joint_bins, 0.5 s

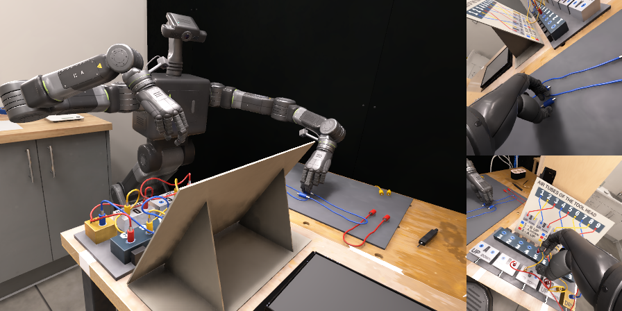R joints 94 75 -62 118 93 -76 40, 429 -271 1089, -4 25 -97, 99 17 0, 27, tips 15 26 124, 24 68 125, 6 68 125, -10 40 66, -21 39 60. L joints 89 31 -89 53 121 -69 -67, 609 178 891, 0 0 -100, -16 99 1, 21, tips 15 -30 124, 24 -66 125, 6 -65 125, -10 -40 66, -22 -39 60. Torso joints 259. Base. Camera 1044 -682 1292, -65 69 -32, 70 71 8

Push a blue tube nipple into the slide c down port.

128 128 128 128 128 128 128 72 128 128 128 128 128 128 128 128 128 128 128 128 128 128 128 125 132 130 129 127 127 124 58 128 130 128 128 128 128 128 128 128 128 128 128 128 128 128 128 128 128 128
